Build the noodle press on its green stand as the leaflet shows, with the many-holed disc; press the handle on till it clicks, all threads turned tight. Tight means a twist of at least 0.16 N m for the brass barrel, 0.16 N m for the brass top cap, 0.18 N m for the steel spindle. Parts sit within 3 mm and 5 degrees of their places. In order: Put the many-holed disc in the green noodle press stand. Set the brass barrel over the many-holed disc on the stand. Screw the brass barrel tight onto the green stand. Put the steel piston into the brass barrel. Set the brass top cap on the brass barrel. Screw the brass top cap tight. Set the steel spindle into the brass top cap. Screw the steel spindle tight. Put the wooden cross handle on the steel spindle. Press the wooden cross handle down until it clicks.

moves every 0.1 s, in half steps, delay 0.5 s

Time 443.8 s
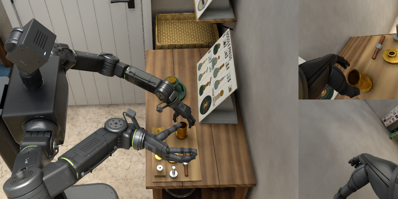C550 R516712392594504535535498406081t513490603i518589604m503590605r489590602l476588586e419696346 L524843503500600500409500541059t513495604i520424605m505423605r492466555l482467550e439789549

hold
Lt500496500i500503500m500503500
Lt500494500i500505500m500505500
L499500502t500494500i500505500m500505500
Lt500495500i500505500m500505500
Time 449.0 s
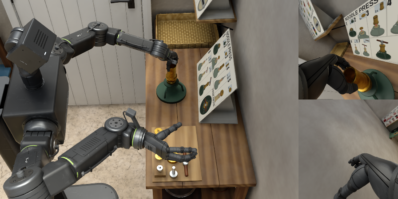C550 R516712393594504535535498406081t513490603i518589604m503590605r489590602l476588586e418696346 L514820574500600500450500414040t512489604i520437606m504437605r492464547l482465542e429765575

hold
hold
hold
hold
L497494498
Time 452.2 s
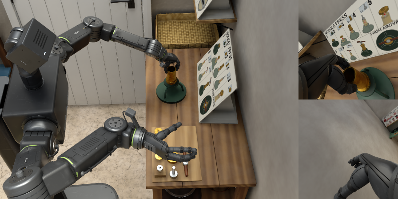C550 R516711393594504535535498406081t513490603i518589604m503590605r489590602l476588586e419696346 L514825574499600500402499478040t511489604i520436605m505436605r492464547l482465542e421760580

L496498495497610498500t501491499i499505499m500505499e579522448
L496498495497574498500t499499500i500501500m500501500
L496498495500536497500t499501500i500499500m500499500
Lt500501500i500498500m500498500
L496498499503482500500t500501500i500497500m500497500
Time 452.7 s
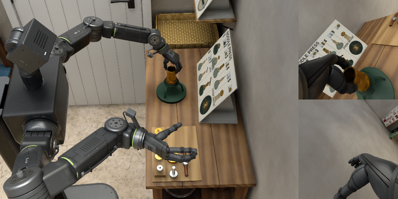C550 R516712393594504535535498406081t513490603i518589604m503590605r489590602l476588586e418696346 L514825574499600501420499560040t513489604i520436605m506436605r492464547l482465542e425762577

L496498502502440501500t500502500i500497500m500497500
L496498502502402501500t501503500i500494500m500495500r500501503l500501501
L496498502500386500500t501501500l500502504
L497496498500386497500i500497500r500501506l500501503
L496496495498390496500r500501504l501501505
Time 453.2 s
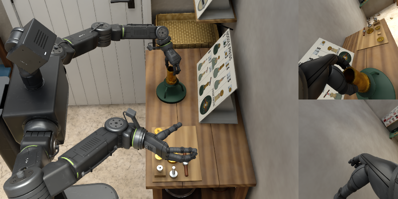C550 R516712393594504535535498406081t513490603i518589604m503590605r489590602l476588586e418696346 L514825574500600500435500576045t512492604i520434605m505434605r492464547l482465542e432764573

L499496494500392497500m500499500
L501496496500386497500r500500502l500500502
L501496498502378497500t500499500i500501500m500501500r500500503l500501502
L500496500502372497500t500495500i500505500m500505500
L500498500502368497500
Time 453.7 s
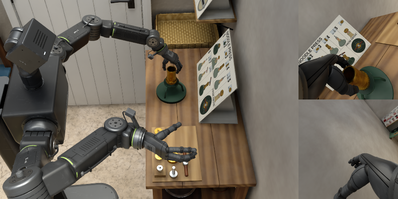C550 R515711393594504535535498406081t513490603i518589604m503590605r489590602l476588586e419696346 L513826574498600501401498510052t512493604i520429605m505429605r492466552l482466546e420759581

L498498499501394498500t500495500i500505500m500505500
L498498499503434500500t500495500i500505500m500499500
Lt501500500i500505500m500499500
L496498499t501497500i499502500m500503500
Lt501491499i499504499m500506499r500500498l500499499
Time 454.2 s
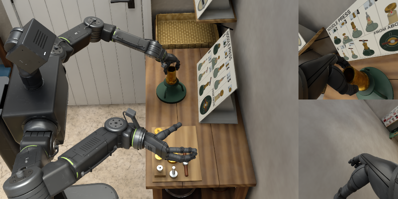C550 R516712393594504535535498406081t513490603i518589604m503590605r489590602l476588586e419696346 L514825574500600499429499430045t512490604i520432605m505432605r492466555l482468550e425763577

Lt501484498i499506499m500508498l501500498
L496500499499526502500i499507499r500500497
L497500500499568502500t501485498i499509499m499509498l501500498
L497500500500606500500r500500498l500500498
L496500499500626500500r500500498
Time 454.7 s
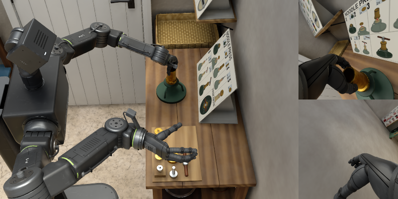C550 R516712393594504535535498406081t513490603i518589604m503590605r489590602l476588586e418696346 L514825574500600500451500413042t513488604i520434605m506433605r492466555l482467550e430765574

L496500499498628499500t499485498r500500498l500500498
L496500499498624499500
L497500500498618499500r500500498l500499498
L498500503500614497500
L498500503500614497500
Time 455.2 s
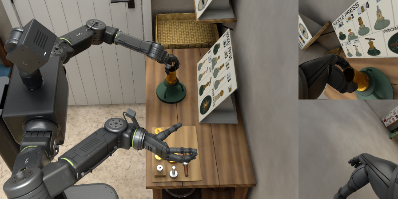C550 R515712393594504535535498406081t513490603i518589604m503590605r489590602l476588586e418696346 L514825574499600500416499446040t514487605i520435605m505434605r492466552l482467546e423762579

L499500502498620496500m501508499r500499498l500499499
L499500502497620498500t499489498i499507499m501506499r500499499
L500498500497590498500t499496500i500502500m500502500r499500500e572514453
L500498497497550498500t499501500i500499500m499500500r500501501l500501501
Lt499501500m499499500
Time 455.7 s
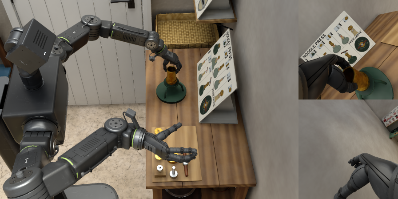C550 R516712392594504535535498406081t513490603i518589604m503590605r489590602l476588586e419696346 L514825574498600501404498530040t513487605i520435605m505434605r492466549l482466544e422761580

L498500499500498500500t499501500i500498500m500498500
L497498500502458501500t499502500i500497500m500497500
L497500500502416501500t499504500i500495500m500495500r500500501l500500501
L496498499502390501500m500497500r500500503l500500502
L497496498500386497500t499502500l500500503
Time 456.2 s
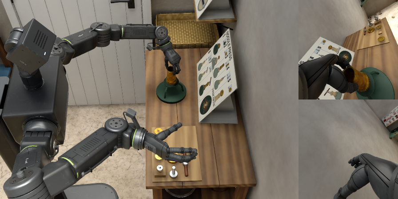C550 R516712393594504535535498406081t513490603i518589604m503590605r489590602l476588586e419696346 L514825574500600500435500576043t514489605i521434605m505433605r492467549l482466544e432764573

L496496495498390496500
L499496494498392496500i499500500r500500502l500500502
L499498494500388497500
L501498498501380498500r500500502l500500501
L500498500502374497500t500497500i500504500m500504500r500500503l501500502
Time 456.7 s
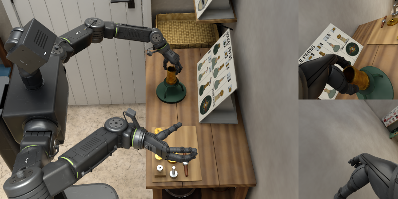C550 R515711393594504535535498406081t513490603i518589604m503590605r489590602l476588586e419696346 L514826574498600501403498524052t513493605i521429605m505429605r492467552l482467547e422760580

L502496501502368497500t500496500i500505500m500505500
L500496500502380497500m500505500
L498496499503418500500t500497500i500505500m500505500
L497498498502458501500t500497500i500505500m501500500
Lt500501500i500501500
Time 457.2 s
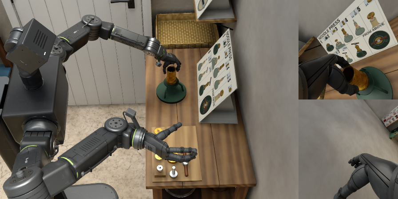C550 R516712393594504535535498406081t513490603i518589604m503590605r489590602l476588586e419696346 L514826574499600499413498451051t512493605i520429605m505429605r492467554l482467549e422761579

Lt501496499i500502499m500503499r500499499
Lt501490498i499504499m499507498r500500498l500500498
L496500499502514501500t501485498i499508499m499509498r500500497
L497500500500552500500
L496500499500592500500t500486498i499510499m500510498r500500497l500500498
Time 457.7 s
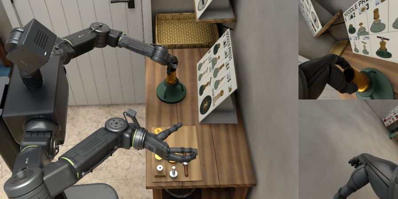C550 R516712393594504535535498406081t513490603i518589604m503590605r489590602l476588586e419696346 L514825574501600500451500413044t512490605i520434606m506433606r492467556l482467550e430765574

L496500499500620500500
L496500499500628500500r500500498l501500498
L496500499498624499500r500500498l500499498
L496500499498620499500
L496500502498616499500r500500498l500500498
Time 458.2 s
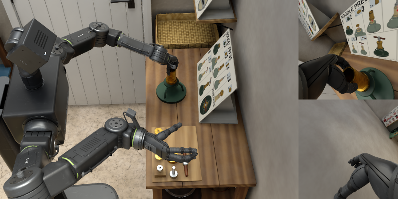C550 R516712392594504535535498406081t513490603i518589604m503590605r489590602l476588586e419696346 L514826574500600500426500433041t513488604i520435605m505434605r492467552l482467547e426764576

L498500503498614499500
L498500503498616499500t500486498r499499498l500500498
L499500502498622499500i499508499m500508498
L500500500498604496500t499493499i500504499m500504499r500499500l500499500
L498498499498566496500t499500500i499500500m499500500r501501501l500500501
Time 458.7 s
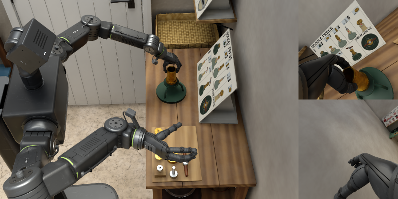C550 R516712393594504535535498406081t513490603i518589604m503590605r489590602l476588586e419696346 L514826574498600501401498515040t513488604i520435605m505434605r492467549l482466545e420760581

L498498499497530498500t499501500i500499500m500499500r501501501
Lt499501500i500498500m500498500
L499500502500476500500t499502500i500498500m500497500e484490513
L499500502502432501500t499503500i500497500m500496500
L497498500502398501500t499503500i500497500
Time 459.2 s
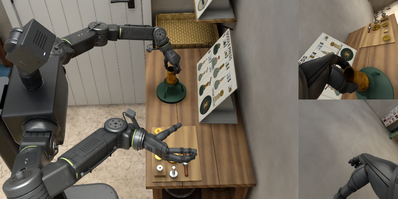C550 R516712393594504535535498406081t513490603i518589604m503590605r489590602l476588586e419696346 L514826574500600500434500575043t514489604i520434605m505434605r492466549l482466544e431765573

L495496497500386500500i500497500r500500502l500500501
L495496494500386497500l500500502
L497496493498390496500r499499504l500501503e475490514
L499498494498390496500r499500504l500501504
L501498496500384497500r499500504
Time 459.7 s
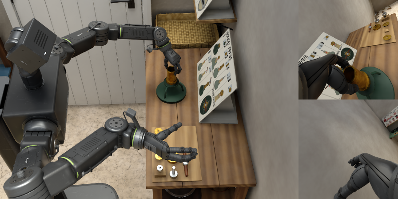C550 R516712393594504535535498406081t513490603i518589604m503590605r489590602l476588586e419696346 L514826575498600501416498554049t513492604i520431605m505430605r493467549l482466544e426762577

L501496498502376497500t500498500i500502500m500501500r500500503l501500503
L502496501502370497500t500495500i500505500m500505500
L499496502504370498500t500495500i500505500
L497498500503402500500t500495500i500505500m500505500
L497498498502444501500t500495500i500505500m500505500
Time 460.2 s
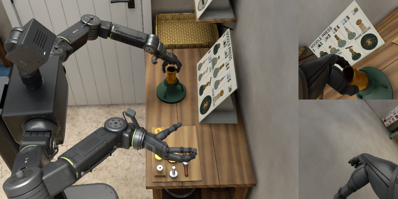C550 R516712393594504535535498406081t513490603i518589604m503590605r489590602l476588586e419696346 L513826574498600499406498467052t513493604i520429605m505429605r492467554l482467549e420760580

L497500498502478501500t500499500i500501500m500501500
Lt501493499i499503499m500503499r500500499l500500499
Lt502487498i499506499m500506498r500500497l500500498
L496498499500502500500t502485498i499508499m500508498
L497498500499534502500t502485498i499509499m500509498l500500498
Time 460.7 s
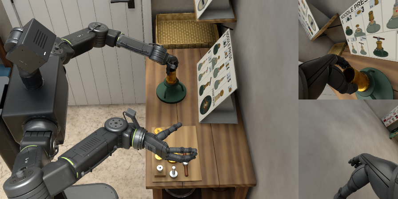C550 R516712393594504535535498406081t513490603i518589604m503590605r489590602l476588586e419696346 L514826574500600500450500413042t512489605i520434605m505433605r492466556l483467550e429766574

L497500500499576502500r500500498l500500498
L497500500500612500500r500500498e448470539
L496500499500626500500r500500498l500500498
L497500498498628499500
L497500498498622499500t499485498r500500498l500499498
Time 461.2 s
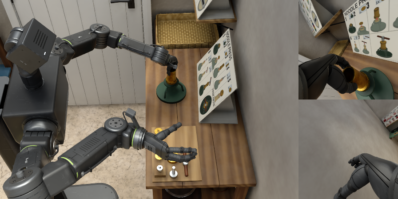C550 R516712393594504535535498406081t513490603i518589604m503590605r489590602l476588586e419696346 L514826574500600500448500415041t513487604i520434605m505434605r492466553l482467548e429766574

L497500500498616499500
L499498502500614497500
L499498502498616499500r500499498l500499498
L500498500498622499500
L500498500497614498500t500491498i499506499m500505499r500500499l500500499
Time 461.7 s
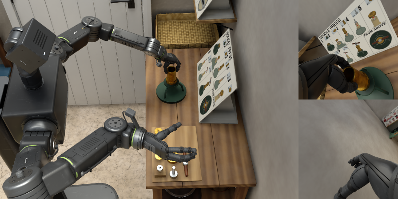C550 R516712393594504535535498406081t513490603i518589604m503590605r489590602l476588586e419696346 L514826574498600500401498484040t513487604i520434605m504434605r492467551l482466545e420760580

L500498497495582497500t499498500i500501500m500501500r500501501l500501501
Lt499501500i500499500m500499500l500500501
L497498498498514499500t499501500i500498500m500498500l500500501
L497498498500492500500t499501500i500498500m500497500
L497498500502450501500t499502500i500497500m500497500e458488529
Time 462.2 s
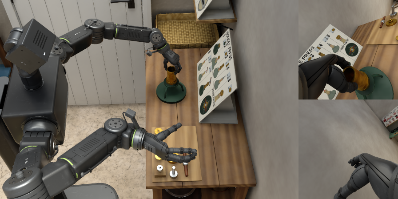C550 R515712392594504535535498406081t513490603i518589604m503590605r489590602l476588586e419696346 L514826574499600501423498563040t514487605i520434605m505434605r492466548l482465543e428764575

L497500500502410501500t499504500i500496500m500497500
L496500499500388500500i500497500r500500501
L495498497500386497500r500500502l500500501
L497496493500390497500r500499504l501501504
L500496493500392497500t499500500r500500504
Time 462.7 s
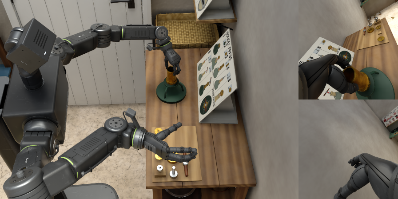C550 R516712393594504535535498406081t513490603i518589604m503590605r489590602l476588586e419696346 L514826574499600501425499566047t513491605i520431605m505431605r492467549l482465544e430765574

L502496494500388497500m501499500l500501503
L501496498501378496500t500499500
L500496500501372496500t500495500i500506500m501505500r499500502l500501502
L499498502502368497500m500505500
L498498499503386500500
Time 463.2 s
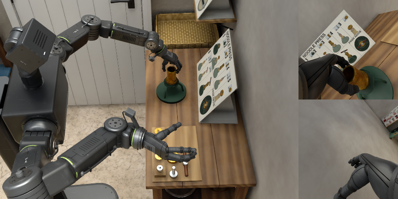C550 R515711393594504535535498406081t513490603i518589604m503590605r489590602l476588586e419696346 L513826574498600500400498498052t513493605i520429605m505429605r492466553l482466547e420759581

L498498499502426501500t500496500i499500500m500499500
Lt501498500i499501500m500501500
Lt501492499i499504500m500504499r500499499l500499499
Lt501487498i500508499m500507499r500500497l501500498
Lt501486498m500508499
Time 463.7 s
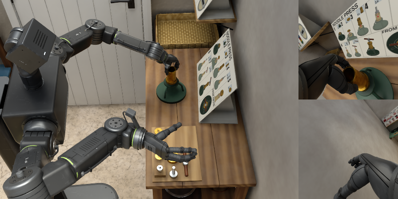C550 R516712393594504535535498406081t513490603i518589604m503590605r489590602l476588586e419696346 L514826574501600499439500421044t512490605i521433605m505433605r491467555l482468550e427765575

Lt501485498i499509499m499509499r500500498l501500498
L496498499500504500500i499509499r500500498l501500498
L497498500500538500500m499509498r500500498
L496500499500580500500r500500498l500500498
L496500499500614500500
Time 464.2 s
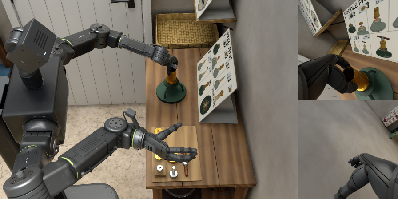C550 R516712393594504535535498406081t513490603i518589604m503590605r489590602l476588586e419696346 L514826574500600500451500413041t513487604i521435605m506433605r491467553l482467548e430766573

L496500499500626500500t499485497m500508498r500500498l500500498
L496500499498626499500
L496500499498622499500
L497498500498616499500t498486498r500499498l500499499
L499498502500614497500
L499498502500616497500
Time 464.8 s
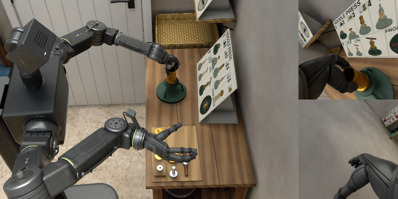C550 R516712393594504535535498406081t513490603i518589604m503590605r489590602l476588586e419696346 L514826574499600500418499443040t514487605i520435605m505434605r492467551l482467546e422763579

L499498502500622497500
L500498500497612498500t499491499i499505499m500505499
L500498500497578498500t499499500i500501500m500501500
L498498499497540498500t499501500i500499500m500499500
Lt499501500i500498500m500498500
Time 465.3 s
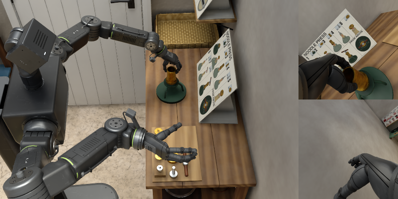C550 R516712392594504535535498406081t513490603i518589604m503590605r489590602l476588586e419696346 L514826574498600501403498526040t513487605i520435605m505434605r492466548l482466544e422762579

L497498500500488500500t499501500i500498500m500497500
L497498500502444501500t499502500i500497500m500497500e455486532
L497500500502406501500t499504500i500496500m500497500r500500502l500500501
L497498498500388500500r500500503l501502502
L496498495500388497500t500502500l500501504
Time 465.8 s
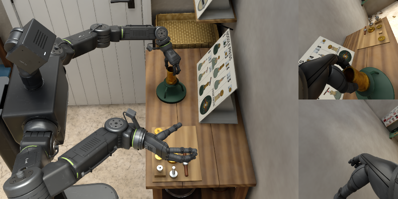C550 R516712393594504535535498406081t513490603i518589604m503590605r489590602l476588586e419696346 L514826574500600500435500576043t514489605i521434605m505433605r492466548l482466544e432765572

L497496493498390496500r500500505
L500498493498388496500e487502505
L501498496500382497500l500500501
L501496498501376498500i499501500r500500502l501500502
L500496500502370497500t500496500i499505500m500505500
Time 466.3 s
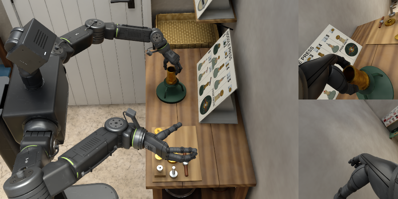C550 R516711393594504535535498406081t513490603i518589604m503590605r489590602l476588586e419696346 L514826575498600501406498535051t512493605i520429605m505429605r492466550l482467545e422761580

L499496502502368497500
L498496499504392498500i500505500m500505500l500500501
L498498499503434500500t500496500i500505500m500500501
Li501500500m500499500
Lt500498500i500501500m500502500
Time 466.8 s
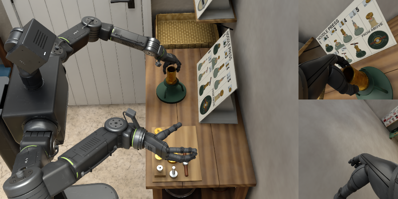C550 R516712393594504535535498406081t513490603i518589604m503590605r489590602l476588586e419696346 L514826574498600499412498453051t513493605i520429605m505429605r492466555l482467549e422763578

Lt501493499i499504500m500505499r500500498l500500499
Lt501487498i499508499m500508498l501500498
Lt501486498i499508499m500508498r500500497
L497498500499510502500t500485498i499510499m500510498l501500498
L497498500499546502500r500500498l500500498
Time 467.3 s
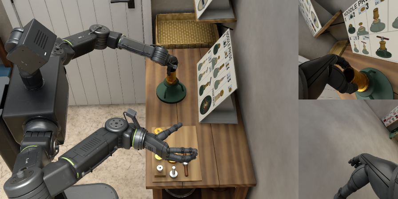C550 R516712393594504535535498406081t513490603i518589604m503590605r489590602l476588586e418696346 L514826574501600500451501413044t513489605i520433605m505432606r492466556l482467550e429768573

L496500499500588500500r500500498l500500498e456472535
L496500499500618500500m500508498r500500498l500500498
L494500498500628500500
L496500499498626499500t500484497i499509498r500500498l500499498
L496500499498620499500
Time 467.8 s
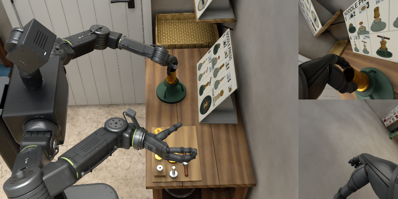C550 R516712393594504535535498406081t513490603i518589604m503590605r489590602l476588586e418696346 L514826574500600500445500416040t513488605i520435606m505434605r492467552l483467547e428767574

L496500502498616499500
L498498503498614499500m500509498r500499498l500499499
L499498502498616499500
L499498502498622499500
L498498499498606496500t499492499i499505499m500504499
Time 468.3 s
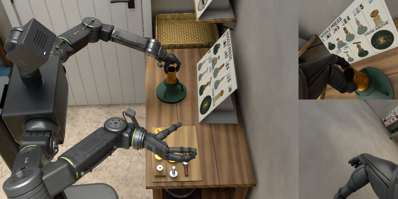C550 R516712393594504535535498406081t513490603i518589604m503590605r489590602l476588586e419696346 L514826574498600500401498489040t512487605i520435605m505434605r492467550l482466545e420761580

L498498499497570498500t499500500i500501500m499500500r500501501
Lt499501500i500499500m500499500
L498498499500510500500t499501500i500498500m500498500
Lt499501500i500498500m500497500
Lt499502500i500497500m500497500
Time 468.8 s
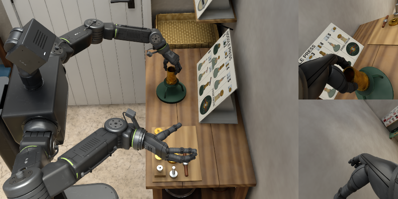C550 R515712392594504535535498406081t513490603i518589604m503590605r489590602l476588586e419696346 L514826574499600501421498561040t514488605i520435605m506434605r492466548l482466544e429765574

Lt499504500i500496500m500496500r500500503l500500501
Lt499503500l501502503
Ll500501504
L497498498500494500500t499500500r499499503
L497498500500458500500r499499503l500500502
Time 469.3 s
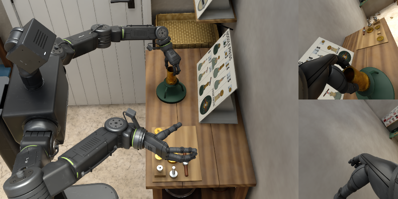C550 R516712393594504535535498406081t513490603i518589604m503590605r489590602l476588586e419696346 L514826574500600500436500577046t514490605i520432605m505432605r492467549l482465544e433765572

L497498500500416500500e434480544
L494498501500388500500r500500502l500500501
L494498498500382497500l500500501
L495498494500386497500l500500501
L499498492500388497500l500500501e483502507
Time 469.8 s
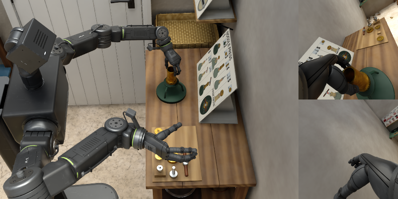C550 R516712393594504535535498406081t513490603i518589604m503590605r489590602l476588586e419696346 L514826574500600500434500575052t513493605i520429605m505428605r492466553l482467547e431765573

L502496494500384497500
L501496498501376496500
L502496501502370497500t500496500i500505500m500505500
L499496502502368497500
L498496499501386498500t500496500i500505500m500505500
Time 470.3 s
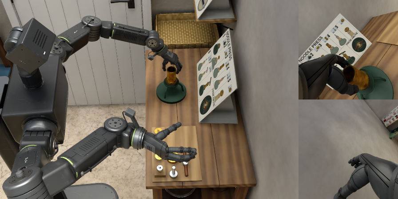C550 R515711393594504535535498406081t513490603i518589604m503590605r489590602l476588586e419696346 L513826574498600500400498499052t513493605i520429605m505428605r492466555l482467549e420760580

L498498499503426500500t500496500i500505500m500505500
Lt500496500i500505500m500501500
Lt500498500i499501500m500501500
Lt502489499i499504500m500505499r500500499l501500499
Lt502480496i498509498m499510497r500500497l501500498
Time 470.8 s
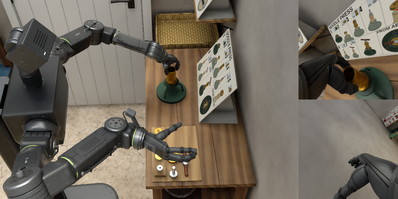C550 R516712393594504535535498406081t513490603i518589604m503590605r489590602l476588586e419696346 L514826574500600499433499426045t513490605i520433605m505432605r492466555l482467550e427767575

L496500499500514500500t502477495i498511498m499512497
L497500500500546500500t502477495i498514498m500513497l500500498e475482521
L497500500500576500500r500500498l500500498
L497498500500594500500r500500498
L497500500500598500500t501477495m500512497r500500498l501499498
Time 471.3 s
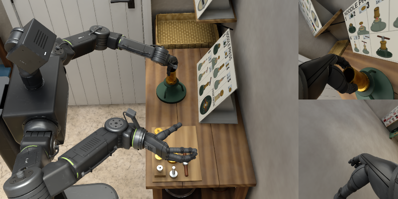C550 R516712393594504535535498406081t513490603i518589604m503590605r489590602l476588586e418696346 L514826574500600500451500413042t512488605i520434605m506433605r492466555l482467549e429768573

L497500500500600500500
L497500500498594499500t500477495r500500498l500499498
L497498500498582499500
L497498500498568499500
L497500500498562499500r500499498l500499499
